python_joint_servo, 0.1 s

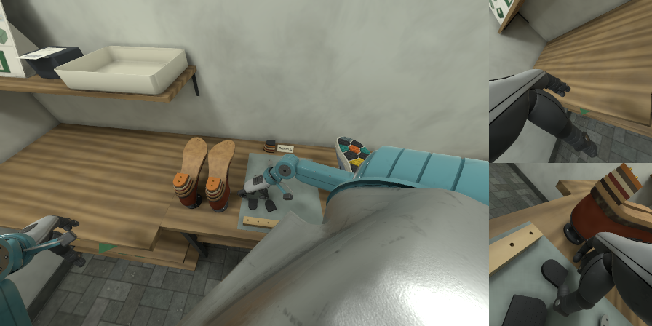R joints -17 46 -3 115 60 -51 -33, 328 -300 24, 0 0 -100, 71 71 0, 31, tips 16 15 108, 16 79 108, 6 43 74. L joints 25 9 -15 120 4 -101 17, 482 184 187, 0 0 -100, -100 0 0, 96, tips 15 12 123, 21 -106 124, 4 -106 125. Torso joints 357. Base. Head -42 49. Camera 109 -52 628, 48 -44 -76, -67 -74 0
right.servo_j([-0.298, 0.811, -0.048, 2.000, 1.053, -0.893, -0.583])
right.gripper.move(0.031)
right.move_thumb(0.016, 0.015, 0.108)
right.move_index(0.016, 0.079, 0.108)
right.move_middle(0.006, 0.043, 0.074)
left.servo_j([0.433, 0.156, -0.256, 2.090, 0.069, -1.757, 0.304])
left.gripper.move(0.096)
left.move_thumb(0.015, 0.012, 0.123)
left.move_index(0.021, -0.106, 0.124)
left.move_middle(0.004, -0.106, 0.125)
torso.move(0.357)
base.move(0.000, 0.000, 0.000)
head.move(-0.739, 0.859)

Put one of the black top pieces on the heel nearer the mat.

right.servo_j([-0.330, 0.794, -0.041, 2.036, 1.006, -0.890, -0.541])
right.gripper.move(0.030)
right.move_thumb(0.016, 0.016, 0.107)
right.move_index(0.016, 0.078, 0.107)
right.move_middle(0.006, 0.044, 0.073)
head.move(-0.737, 0.859)
